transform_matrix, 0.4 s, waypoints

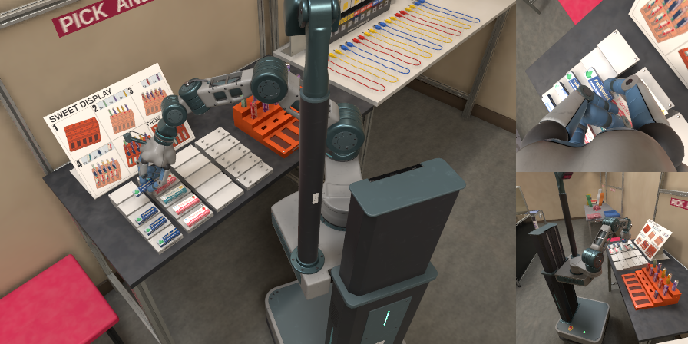R 352 525 947, -8 51 -86, 51 -71 -47, 0, tips 0 23 127, 17 0 159, 0 -18 94, -19 0 160. Base. Camera -615 425 1875, 68 -18 -71, -31 -95 -6
matrix: 0.854 0.514 -0.083 0.352 0.480 -0.715 0.509 0.525 0.202 -0.475 -0.857 0.947; gripper: 0.000; thumb: 0.000 0.023 0.127; index: 0.017 0.000 0.159; middle: 0.000 -0.018 0.094; ring: -0.019 0.000 0.160
base: 0.000 0.000 0.000

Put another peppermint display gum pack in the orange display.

matrix: 0.680 0.733 -0.009 0.394 0.677 -0.622 0.393 0.427 0.282 -0.273 -0.920 0.957; thumb: 0.000 0.028 0.121; index: -0.001 0.000 0.150; middle: 0.000 -0.023 0.095; ring: -0.001 0.000 0.152
base: 0.000 0.000 0.001
